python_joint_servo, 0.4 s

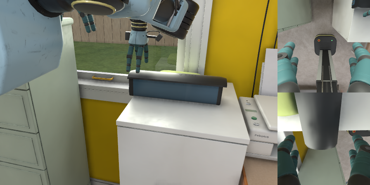R joints 71 22 -67 62 -111 92 37, 594 -149 130, 2 5 -100, -100 1 -2, 112, tips 19 -66 131, 19 66 131, -19 66 131, -19 -66 131. L joints 115 21 -102 95 -67 86 -20, 446 34 285, 0 0 -100, 0 -100 0, 112, tips 19 66 131, 19 -66 131, -19 -66 131, -19 66 131. Torso joints 814. Camera -239 -381 383, 88 24 -40, 26 -96 0
right.servo_j([1.240, 0.385, -1.171, 1.086, -1.945, 1.610, 0.637])
right.gripper.move(0.112)
right.move_thumb(0.019, -0.066, 0.131)
right.move_index(0.019, 0.066, 0.131)
right.move_middle(-0.019, 0.066, 0.131)
right.move_ring(-0.019, -0.066, 0.131)
left.servo_j([2.010, 0.373, -1.788, 1.656, -1.170, 1.493, -0.349])
left.gripper.move(0.112)
left.move_thumb(0.019, 0.066, 0.131)
left.move_index(0.019, -0.066, 0.131)
left.move_middle(-0.019, -0.066, 0.131)
left.move_ring(-0.019, 0.066, 0.131)
torso.move(0.814)

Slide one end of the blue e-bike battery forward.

right.servo_j([1.250, 0.359, -1.178, 1.048, -1.955, 1.589, 0.613])
left.servo_j([2.008, 0.375, -1.789, 1.657, -1.171, 1.493, -0.349])
